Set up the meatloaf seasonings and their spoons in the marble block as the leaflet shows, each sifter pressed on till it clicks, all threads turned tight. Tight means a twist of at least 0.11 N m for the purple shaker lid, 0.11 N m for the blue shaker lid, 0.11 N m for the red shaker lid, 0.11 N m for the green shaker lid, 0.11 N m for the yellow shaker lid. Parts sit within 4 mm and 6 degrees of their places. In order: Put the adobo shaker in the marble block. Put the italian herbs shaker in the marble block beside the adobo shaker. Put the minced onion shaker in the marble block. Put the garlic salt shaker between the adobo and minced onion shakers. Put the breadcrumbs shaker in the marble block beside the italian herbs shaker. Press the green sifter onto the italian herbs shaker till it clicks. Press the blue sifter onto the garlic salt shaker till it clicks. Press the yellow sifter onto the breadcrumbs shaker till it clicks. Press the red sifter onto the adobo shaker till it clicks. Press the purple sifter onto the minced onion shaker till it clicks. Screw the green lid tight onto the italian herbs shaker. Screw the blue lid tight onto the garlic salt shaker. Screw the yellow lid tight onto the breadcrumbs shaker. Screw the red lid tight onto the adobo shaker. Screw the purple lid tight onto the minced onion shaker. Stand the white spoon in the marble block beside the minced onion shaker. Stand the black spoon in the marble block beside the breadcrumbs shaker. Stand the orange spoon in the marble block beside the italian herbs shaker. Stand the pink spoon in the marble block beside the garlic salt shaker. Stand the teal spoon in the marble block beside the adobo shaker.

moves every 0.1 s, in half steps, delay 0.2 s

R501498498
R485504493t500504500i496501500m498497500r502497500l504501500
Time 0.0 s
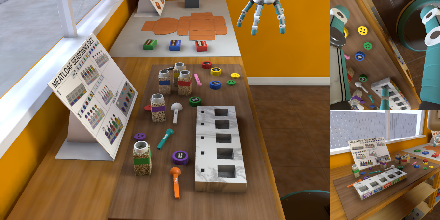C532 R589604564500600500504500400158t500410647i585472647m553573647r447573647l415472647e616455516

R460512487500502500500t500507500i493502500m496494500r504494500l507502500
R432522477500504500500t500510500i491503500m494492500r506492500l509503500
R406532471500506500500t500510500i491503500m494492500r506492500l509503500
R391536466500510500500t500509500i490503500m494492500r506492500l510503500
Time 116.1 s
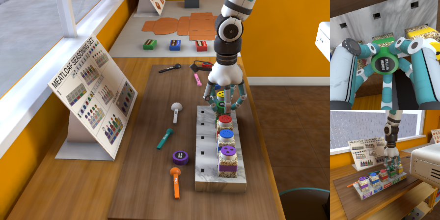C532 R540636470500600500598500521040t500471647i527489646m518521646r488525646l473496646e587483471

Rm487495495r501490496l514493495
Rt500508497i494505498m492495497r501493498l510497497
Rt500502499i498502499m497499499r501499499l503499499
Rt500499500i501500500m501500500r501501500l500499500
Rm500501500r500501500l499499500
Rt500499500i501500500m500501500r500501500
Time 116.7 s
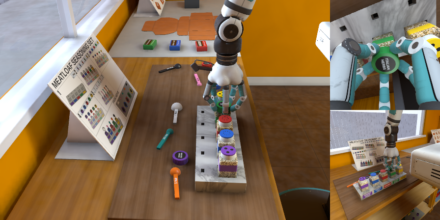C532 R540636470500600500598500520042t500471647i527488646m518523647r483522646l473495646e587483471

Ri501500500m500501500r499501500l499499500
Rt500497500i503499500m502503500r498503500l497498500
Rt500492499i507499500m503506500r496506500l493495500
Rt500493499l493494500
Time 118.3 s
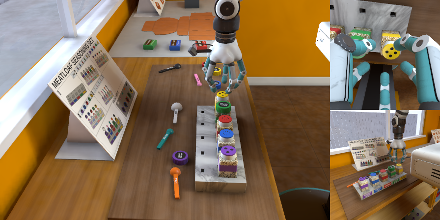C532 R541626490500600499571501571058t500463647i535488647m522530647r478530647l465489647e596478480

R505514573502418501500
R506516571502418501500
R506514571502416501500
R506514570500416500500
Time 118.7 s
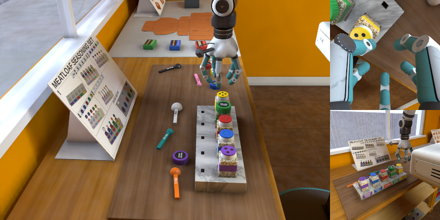C532 R541629506500600499516501599058t500463647i535488647m522530647r478530647l465489647e593481488

R506514570500414500500
R506516571502414501500
R505514573502414501500
R504516575500414500500
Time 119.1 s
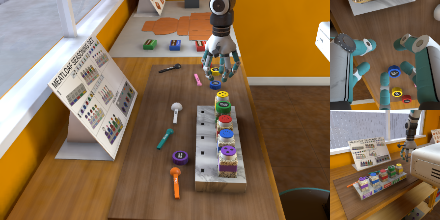C532 R542633522500600499453500588058t500463647i535488647m522530647r478530647l465489647e591484497

R506520578500414500500
R506524578502414501500
R506532578502414501500
R504542575502418501500
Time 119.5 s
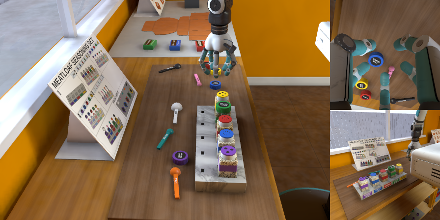C532 R543637539500600499409501541058t500463647i535488647m522530647r478530647l465489647e590490507

R504550556502430501500
R503550535502448501500
R504532514502472501500
hold
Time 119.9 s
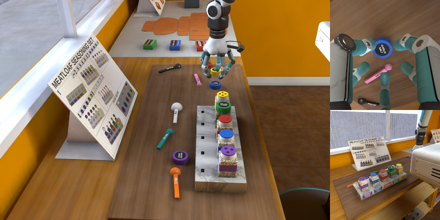C532 R544648552500600500401500489058t500463647i535488647m522530647r478530647l465489647e586500516

R503498499500498500500
hold
R501498498
hold
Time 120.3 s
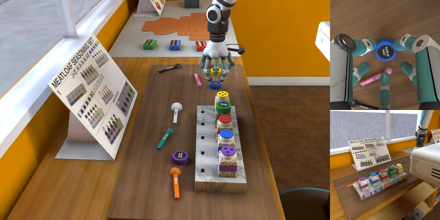C532 R544650552500600500401500485058t500463647i535488647m522530647r478530647l465489647e585501517

hold
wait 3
R501520496
R501540496
R501544498
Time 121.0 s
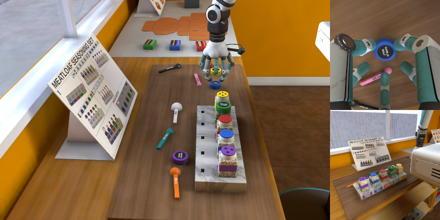C532 R544651552500600500401500485058t500463647i535488647m522530647r478530647l465489647e585502518

R500534500501502503500
R503520499
hold
hold
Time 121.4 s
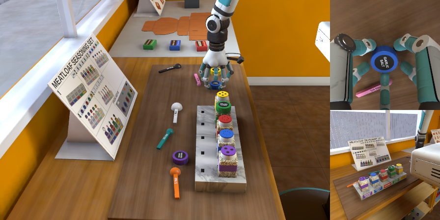C532 R544659552500600500401500486058t500463647i535488647m522530647r478530647l465489647e582507520

hold
Rt500504500i496502500m497497500r503497500l503501500
Rt500505500i495502500m496496500r504495500l505501500
Rt500505500i495502500m496496500
Rt500505500i494502500m497495500r504495500l505501500
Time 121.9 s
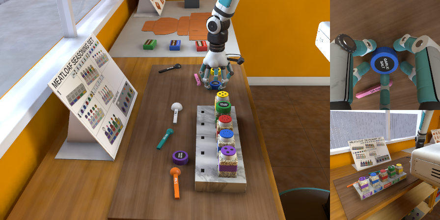C532 R544659552500600500401500486052t500466647i532489647m520528647r480528647l467490647e582507520

Rt500504500m498496500l505501500
Rt500503499i496502498m497496498r503496498l504501499
Rt500508496i488504494m493490494r508489494l511504495
Rt500513494i482506491m489485491r511484491l517506492
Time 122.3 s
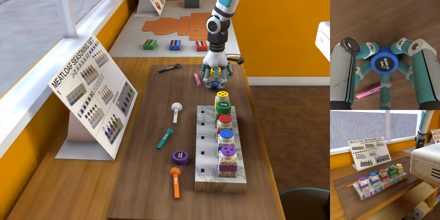C532 R544659552500600500401500486043t500470647i528491647m517523647r483524647l471491647e582507520

R501482498500498500500t500511495i484505493m491488493r510486492l515505493
R501456498500494500500t500512495i484506492m490487493r511485491l516505492
R501426490500480500500i484506492
R501400473500458500500
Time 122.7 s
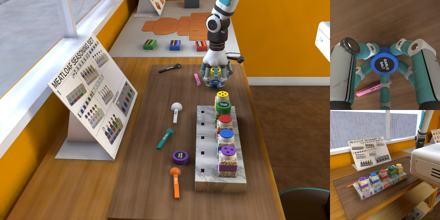C532 R544655551500600500401500484040t500472646i526491646m516522645r483523646l473491646e583504518

R499396445500436500500
R497410415500422500500
R495434391500414500500
R493460377501410498500
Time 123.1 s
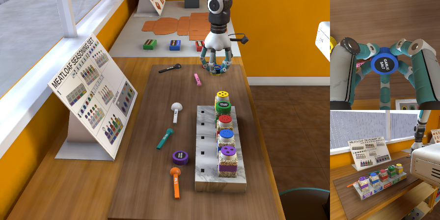C532 R543634540499600500418499443040t500472646i526491646m516522645r484523646l473491646e591488506

R494478373499408497500
R495486376498406499500
R496488380497406501500
R495488382498406499500
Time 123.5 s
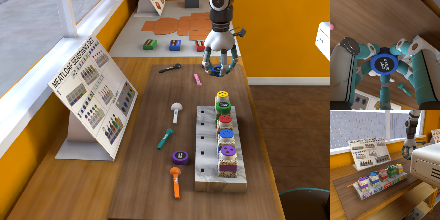C532 R541628513500600501474501403040t500472646i526491646m516522645r484523646l473491646e594481490

R493490382498406499500
R493490382497406501500
R496488380497406501500
R495488378500406500500
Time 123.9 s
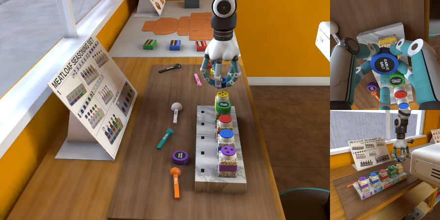C532 R540626487500600500545500411040t500472646i526491646m516522645r484523646l473491646e595478478

R491488375500408500500
R493488371498410499500
R493490371496414499500
R493496375496422499500
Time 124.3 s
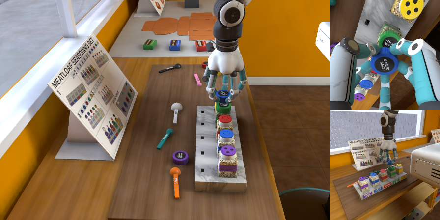C532 R538623459500600501592501461040t500472646i526491646m516522645r484523646l473491646e596477466

R494506392497438501500
R497518421497456501500
R498518455498474499500
R497508484497490501500
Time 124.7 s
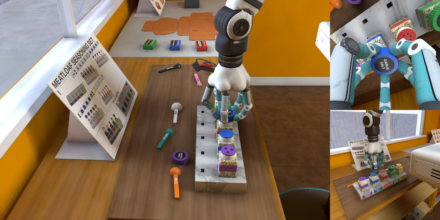C532 R536625435500600501600500509040t500472646i526491646m516522645r484523646l473491646e594480456

R501502498497498501500
hold
hold
hold
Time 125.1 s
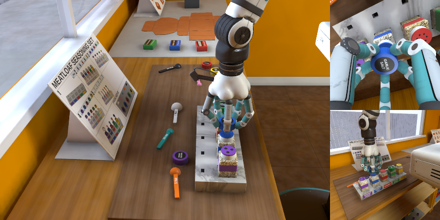C532 R536626433500600500599500514040t500472646i526491646m516522645r484523646l473491646e593481454

hold
R501498504
hold
Ri485506493r510485492l516506493
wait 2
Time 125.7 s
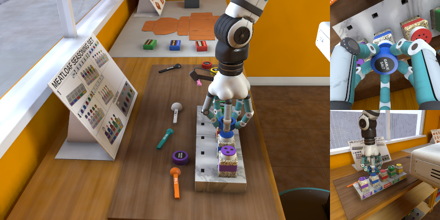C532 R536626433500600500599500514040t500472646i526491646m516522645r484523646l473491646e593481455

R503510503
R505522504
R505528504
R504528501m491488494
R504526501
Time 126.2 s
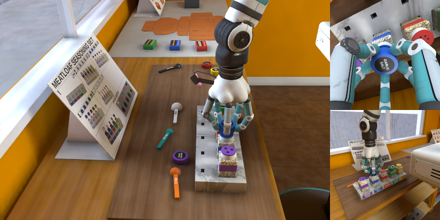C532 R536630434500600500599500514040t500472646i526491646m516522646r484523646l473491646e590483454

R502522501
R501512503
R501502503500506500500
R504502501500544500500t500511495i486506493r509485492l515505493
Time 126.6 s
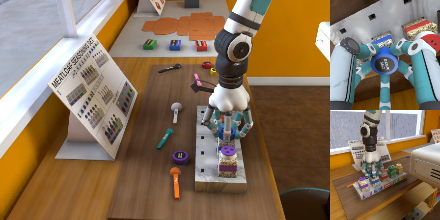C532 R536635434500600500599500514040t500472646i526491646m516522646r484523646l473491646e587486453

R504502501500582500500
R502502501500600500500
R502502501500604500500
R502502501500604500500
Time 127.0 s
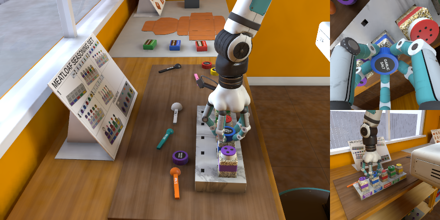C532 R536635433500600500593500463040t500472646i526491646m516522646r484523646l473491646e587486452

R501502503500604500500
R501502503500604500500
R502502501500604500500
R502502501500604500500
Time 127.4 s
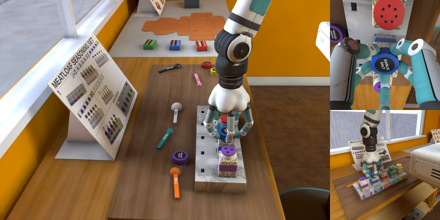C532 R536635433500600500540500408040t500472646i526492646m516522646r484523646l473491646e587486452

R501502503500604500500
R501502503500604500500
R501502503500604500500
R501502503500604500500
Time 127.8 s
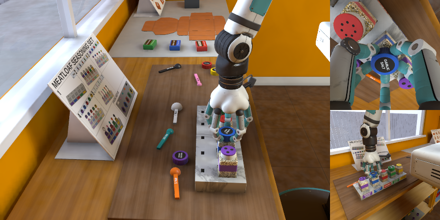C532 R536635433500600500464500407040t500472646i526492646m516522646r484523646l473491646e587486452

R501502503500606500500
R501502503500606500500
R503502503500604500500
R503502503500604500500
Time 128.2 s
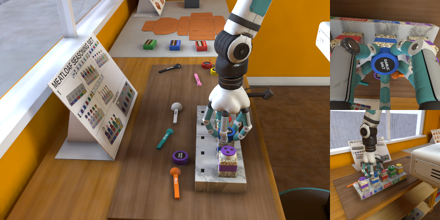C532 R536635433500600500408500461040t500472646i526492646m517522646r484523646l473491646e587486452

R503502503500604500500
R503502503499604502500
R503502503499604502500
R503502503498604499500
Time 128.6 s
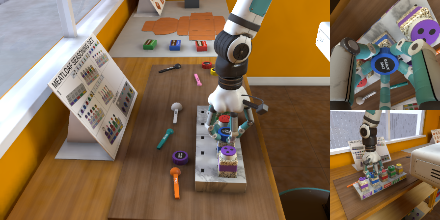C532 R536635433499600500407499537040t500472646i526492646m517522646r484523646l473491646e587486452

R503502503498604499500m490488493
R503502503500604500500
R503502503500604500500
R503502503500604500500
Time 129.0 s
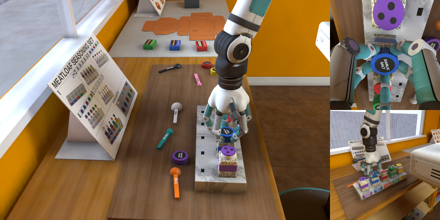C532 R536636433500600500460500592040t500472646i526492646m516522646r484523646l473491646e586486452

R505502504500604500500
R505502504500604500500
R503502503500604500500
R504502501500604500500
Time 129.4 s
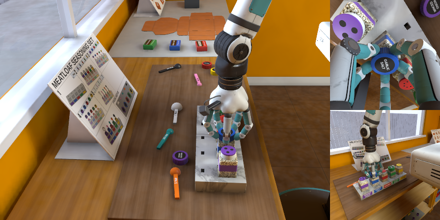C532 R536636433500600500537500593040t500472646i526492646m516522646r484523646l473491646e586486452

R504502501500598500500l516504492
R504502501500560500500
R504502501500522500500
hold
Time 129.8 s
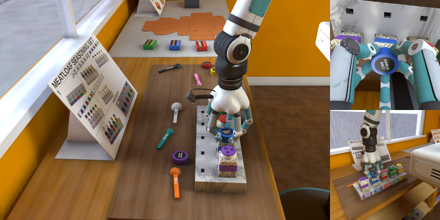C532 R536636433500600500585500552040t500472646i526492646m516522646r484523646l473491645e586486452

hold
Rt500509496i488505495m492491495r507488494l512504495
Rt500503499i496502499m497497499r503496499l504501499
Rt500499500i501500500m501500500r500501500l499500500
hold
Rt500499500m500501500r499500500
Rt500499500i501500500m500501500r499500500l499500500
R503500503t500497500i502499500m501502500r498502500l497499500
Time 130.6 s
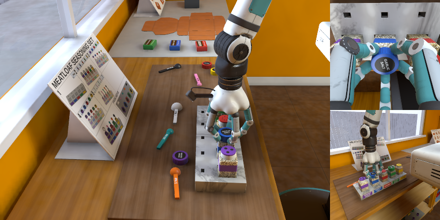C532 R536636433500600500586500551043t500470646i528491646m518523646r483524646l472491646e586486452

Rt500495500i506498500m503505500r496505500l494498500
Rt500495500
Rr498503500l497499501
R502498501500492500500
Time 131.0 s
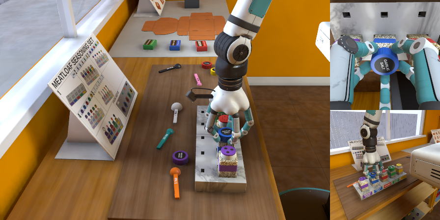C532 R536636433500600500586500551051t500466646i531490646m519526646r480527646l468490646e586486452

R502498501500456500500
R502496501499418502500
R501496503499402502500
R503498503500398500500
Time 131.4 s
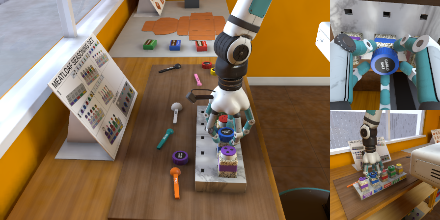C532 R536636433500600500572500569055t500464646i534489646m521529646r479529646l466489647e586486452

R501498503500398500500
R502498501500398500500
R502498501500398500500
R501498503500396500500
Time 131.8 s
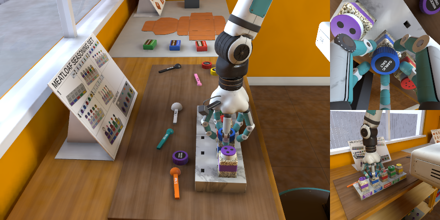C532 R536636433499600500503500600055t500464646i534489646m521529646r479529646l466489647e586486452

R501496503500396500500
R501496503500398500500
R502498501500398500500
R502498501500398500500
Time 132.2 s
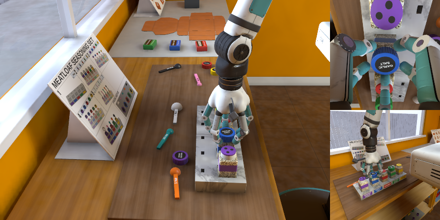C532 R536636433500600500431500573055t500464646i534489646m521529646r479529646l466489647e586486452

R502498501500398500500
R501498503500398500500
R503498503500414500500
R503498503500454500500
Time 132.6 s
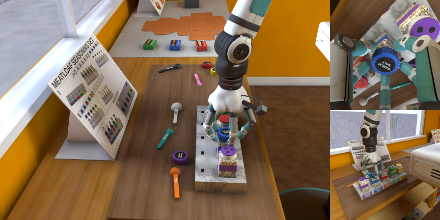C532 R536636433500600500400500503055t500464646i534489646m521529646r479529646l466489647e586486452

R502498501
hold
R502498501500500500500
hold
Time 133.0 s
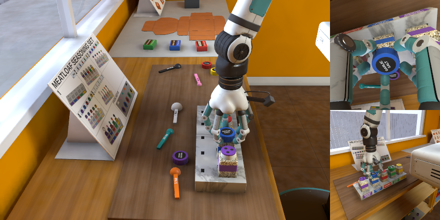C532 R536636433500600500404500473055t500464646i534489646m521529646r479529646l466489647e586486452

hold
Rt500501500i498501500m499498500r501498500l503501500
Rt500505500i496501500m497497500r502496500l505502500
Rt500508500
Rt500504500i496501500m497497500r503496500l505502500
Rt500504500i496501500m498496500r503497500l505501500
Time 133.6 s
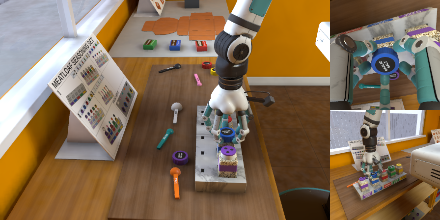C532 R536636433500600500404500473048t500469646i531490646m519526646r481526646l470490647e586486452

Ri496501500m498496500r503497500
Rt500499500i500501500m500499500r501499500l501500499
Rt500502499i496501498m497496498r503496498l506502497
Rt500506497i492503496m494492495r506492495l510504495
Rt500508497i489504496m493490495r507490495l512504495
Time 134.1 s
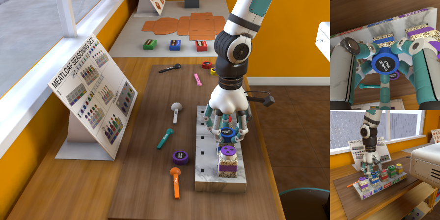C532 R536636433500600500404500473044t500470646i529491646m518524647r482524647l472491647e586486452

R501498503500516500500
R501498503500556500500i490504496
R501498503500590500500r506492496
R502498501500602500500
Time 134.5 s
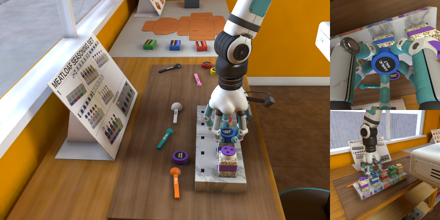C532 R536636433500600500401500484041t500472646i527491646m517523646r484523646l474492646e586486452

R502498501499602502500
R503498503499602502500
R503498503500602500500
R501498503500602500500
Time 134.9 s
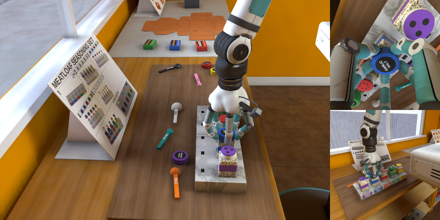C532 R536636433500600500418500557041t500472646i527491646m517523646r484523646l474492646e586486452

R502498501500602500500
R504498501500604500500
R501498503500604500500
R501498503500602500500m492492495l511502495
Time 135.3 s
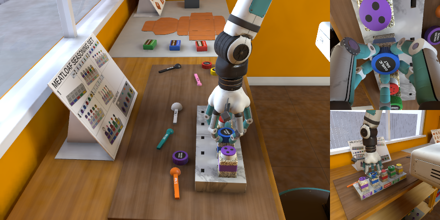C532 R536636433500600500481500598041t500472646i527491646m518523646r484523646l474492646e586486452

R501498503500602500500
R503498503500604500500i491507495m490494495r503490496l512500495
R503498503500604500500i494512496m488496496r500488496l513497495
R503498503500578500500i495514496m486499496r498486496l514493495
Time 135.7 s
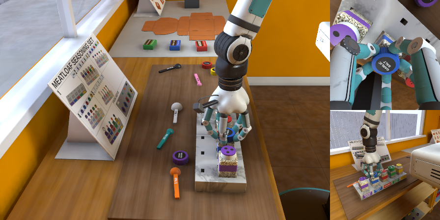C532 R536636433500600500556500583041t500472646i525486645m521520645r488525646l473495646e586486452

R501498503500536500500i494514496m488498497r498489497l514490496
hold
Rt500509496i492508496m492495497l514494495
Rt500508496i492506496m494495497r500491497l513498495
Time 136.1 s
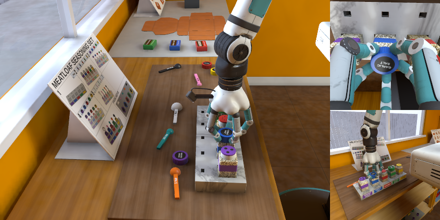C532 R536636433500600500586500552040t500471646i527491646m515523645r486523645l473492646e586486452

Rt500504498i496503498m497497499r500495499l506499498
Rt500500501i500499500m501500500r501500500l500501500
Rt500499500m500501500r500501500l499500500
Ri501500500m500501500r499501500
Rt500499500m500501500l500499500
Rt500499500i502500500m501502500r498501500l499499500
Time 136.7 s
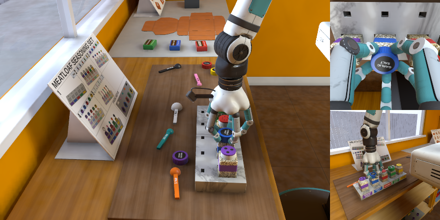C532 R536636433500600500586500551043t500469647i528490646m516524646r486525646l471493646e586486452

Rt500494500i505499500m503504500r495504500l495497500
Ri505498500m504504500r495504500l493496500
Rt500496500m504504501r495504501l495497500
Ri503499501m503502501
R504480506
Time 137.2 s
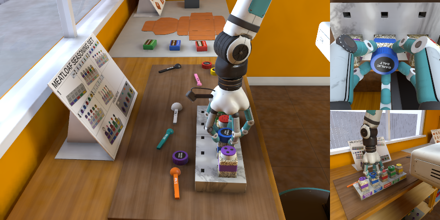C532 R536636433500600500586500551053t500464646i533489646m519528646r481528646l466489646e586486452

R504454514500498500500
R506440546500484500500m501501500r499500500
R509444585500466500500
R510466615500452500500
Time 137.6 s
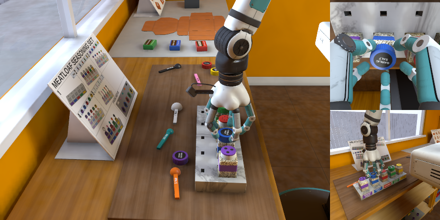C532 R536630436500600500585500553057t500463647i535489647m521529646r479530647l465489646e592481456

R511492630500444500500
R512508635502438501500
R510512632502436501500
R512514628502434501500
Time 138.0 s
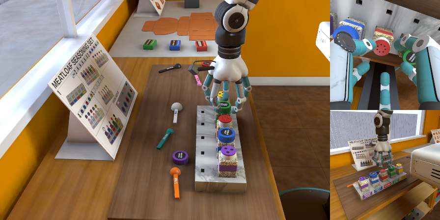C532 R539625461500600499559501580058t500463647i535489647m521530646r478530647l465489646e596478469

R512514627502432501500
R511514624502432501500
R510514621502432501500
R510514621502432501500
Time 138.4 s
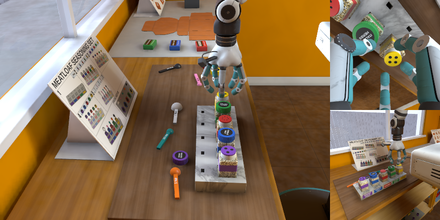C532 R541628489499600499513501599058t500463647i535489647m522530646r478530647l465489646e594479482

R510514621502430501500
R511516624503428499500
R510516626503428499500
R510516628502428501500
